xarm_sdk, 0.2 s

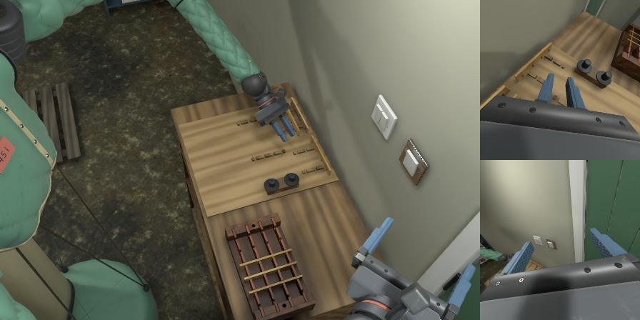R 879 -304 692, 65 75 -12, 76 -65 7, 110. L 792 373 101, 54 -63 -57, -76 -65 0, 24. Camera 611 -566 1285, 1 58 -81, 100 -2 0
right.set_servo_cartesian([878.9, -304.2, 691.6, 149.7, -82.0, 79.7])
right.set_gripper_position(850)
left.set_servo_cartesian([792.2, 373.0, 101.1, -179.9, -55.5, -49.6])
left.set_gripper_position(189)

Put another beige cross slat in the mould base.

right.set_servo_cartesian([878.8, -304.4, 691.6, 149.3, -82.0, 80.1])
left.set_servo_cartesian([801.4, 422.6, 100.1, -180.0, -55.5, -57.5])
